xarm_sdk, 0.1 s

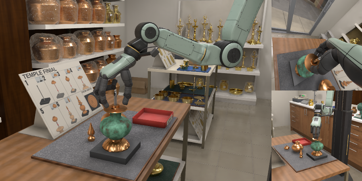R 540 365 207, 0 0 -100, 78 62 0, 50, tips 20 21 149, 30 90 150, 8 90 150, -14 48 79. Camera 204 1152 476, 30 -92 -26, -95 -32 1
arm.set_servo_cartesian([540.2, 365.2, 207.4, -179.7, 0.1, 128.6])
arm.set_gripper_position(368)
arm.move_thumb(19.6, 21.1, 149.1)
arm.move_index(30.3, 90.4, 150.0)
arm.move_middle(8.0, 89.7, 150.1)
arm.move_ring(-13.6, 48.1, 79.4)

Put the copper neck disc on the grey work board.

arm.set_servo_cartesian([539.8, 365.2, 202.3, -180.0, 0.1, 128.6])
arm.set_gripper_position(348)
arm.move_thumb(19.6, 22.6, 148.9)
arm.move_index(30.3, 89.6, 150.0)
arm.move_middle(8.0, 88.8, 150.2)
arm.move_ring(-13.6, 48.1, 80.4)
